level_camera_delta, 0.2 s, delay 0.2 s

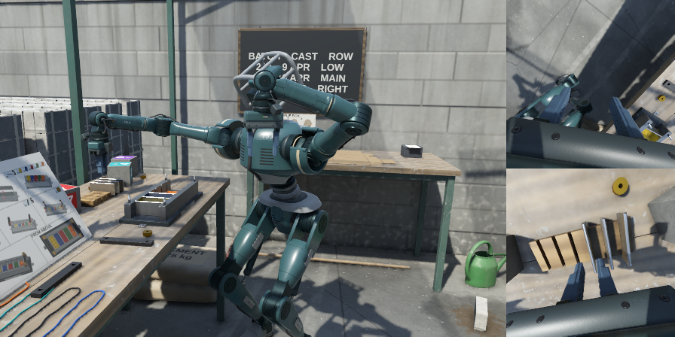R -620 355 1580, 1 100 0, 17 -1 99, 20. L 32 197 1154, 0 100 1, -98 0 -18, 64. Base. Camera 475, 0 21 98, 100 -2 0

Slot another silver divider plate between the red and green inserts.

R494505504500500501500 L500500500 B500500500
